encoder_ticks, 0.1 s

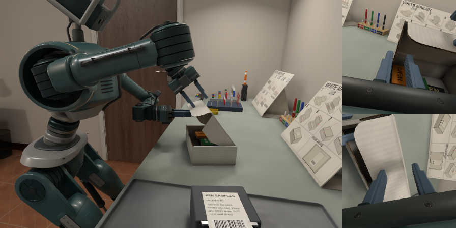R joints 105 18 -92 115 66 -91 7, 455 -5 1004, 62 0 -78, 78 0 62, 46. L joints 46 33 -93 132 -45 -97 87, 428 83 929, 100 0 0, 0 -100 3, 22. Torso joints 332. Base. Camera 319 -783 1165, 4 96 -27, 100 -4 1
3241,2250,996,3358,2797,1012,2133,46,2577,2428,995,3547,1534,941,3040,22,332,0,0,2048

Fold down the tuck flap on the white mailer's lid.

3241,2250,995,3357,2794,1013,2133,46,2570,2516,979,3611,1526,965,3051,22,332,0,0,2048
